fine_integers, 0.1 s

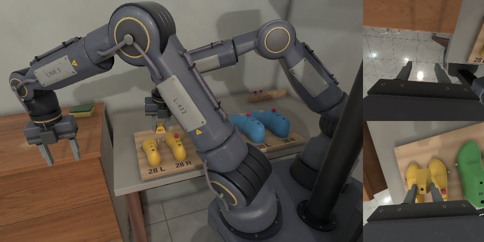R 434 245 107, 22 4 -97, -28 -95 -10, 35. L 376 561 130, 0 0 -100, -18 -98 0, 60. Base. Camera -195 458 499, 79 -38 -49, -45 -89 -3
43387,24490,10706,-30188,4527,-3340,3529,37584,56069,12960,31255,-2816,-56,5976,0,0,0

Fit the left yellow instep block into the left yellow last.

42009,28410,10413,-30278,3329,-3274,0,37592,56050,12961,31250,-2818,-60,5976,10,-5,5
